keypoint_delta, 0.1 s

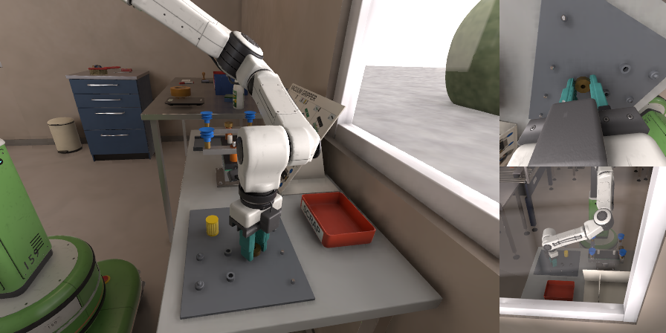R 22 374 363, 0 100 0, -73 0 -68, 30. Base. Camera 395, 2 45 89, 100 -3 0

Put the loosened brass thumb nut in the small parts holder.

R500500500508501507493501493 B500500500
